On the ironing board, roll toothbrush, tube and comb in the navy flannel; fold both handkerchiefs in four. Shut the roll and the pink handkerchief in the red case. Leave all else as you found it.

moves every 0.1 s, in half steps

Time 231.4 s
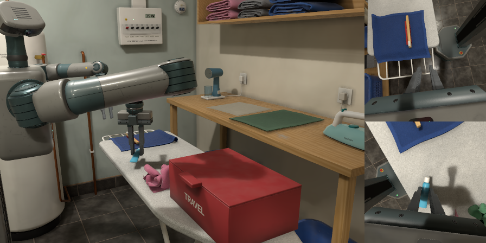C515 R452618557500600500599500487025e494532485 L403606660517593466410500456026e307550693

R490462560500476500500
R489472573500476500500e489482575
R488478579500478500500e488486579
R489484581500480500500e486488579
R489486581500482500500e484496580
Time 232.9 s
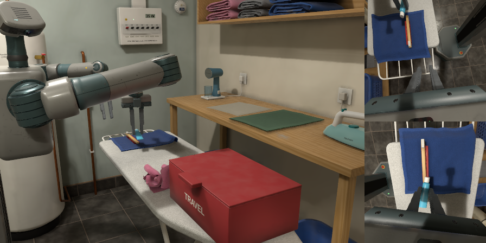C515 R447611606500600500596500528025e483532528 L403606660517593466410500456026e307550693

R492506584502484500500
R493508582502484500500
R491510582502484500500
R490516578502480500500
R489524573501478498500
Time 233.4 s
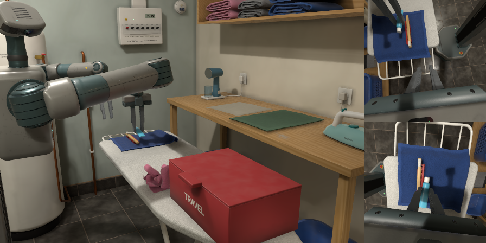C515 R446613622500600500593500537025e475535542 L403606660517593466410500456026e308550693

R488538554501482498500
R492546535
R494544516502496500500
R497536505
R498522500
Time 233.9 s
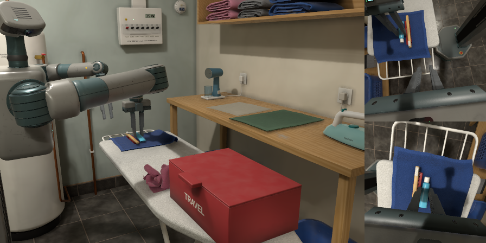C515 R445622629500600500590500544025e471542549 L403606660517593466410500456026e308550693

hold
hold
hold
hold
hold
R501498498500500500509
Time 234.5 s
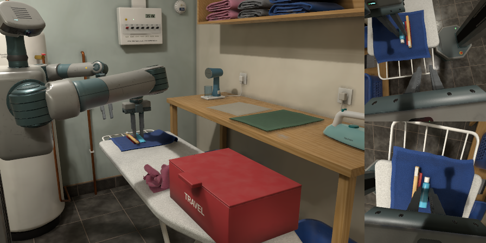C515 R445623630500600500590500544027e471542549 L403606660517593466410500456026e308550693

R504496499
hold
hold
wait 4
R500490498
R500480498
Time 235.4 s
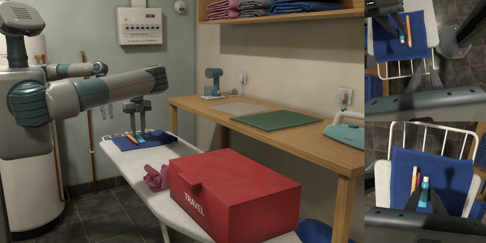C515 R445623630500600500590500544034e471542549 L403606660517593466410500456026e308550693

R499466496 L499496496
R499454494500500500497 L500496492
R498450482505500503500e510468483 L506498482
R494450468507500504500 L509500471502500501500
R492464449510500506500 L514502464504500501500
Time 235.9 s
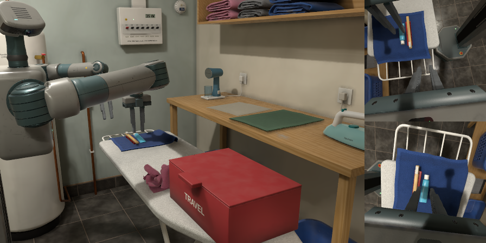C515 R445616629500600501590500544031e473537546 L403606659517593466410500455026e309550693

R489474437510500506497 L517504459
R485484428510500506500 L519504458504500501500
R482490426510500506500 L518506457504500501500e539494507
R480492425510500506500 L518506455504500501500e541492507
R478494425510500506500 L521508452504500501500e545490508
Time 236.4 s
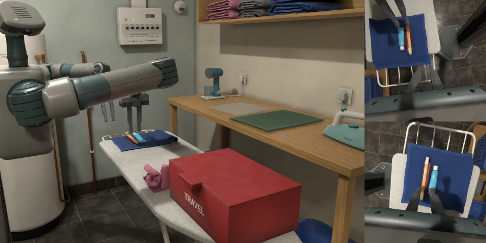C515 R442611615496600509590500544028e481534533 L407608651516594469410500455026e315549695

R474498428510500506500 L523510443505500503500
R470500433510500506497 L526510438507500502500
R469502440510500506500 L529512433507500504500
R468506446510500506500 L529514431507500502500
R470510452510500506500 L529518431507500502500
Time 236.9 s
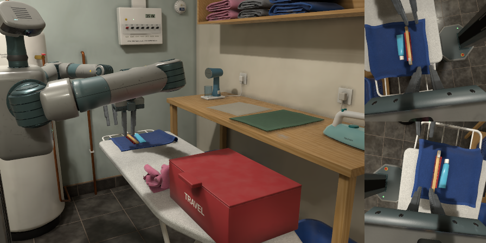C515 R437612603493598516590500544025e487535520 L412610639513595473410500455026e328547696

R472516459507500504500 L527524434507500502500
R478522468505500505500 L523530443
R484530477 L518534455
R490532486502500501500 L511534471502500501500
R494528491 L506528480
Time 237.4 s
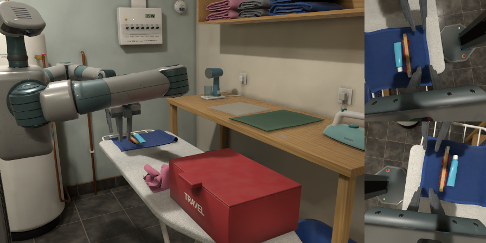C515 R433616597490598520590500544025e489540516 L417616629512596476410500455026e342549696

R497518495 L502518489
hold
L499502496
hold
hold
R500502498 L500502498
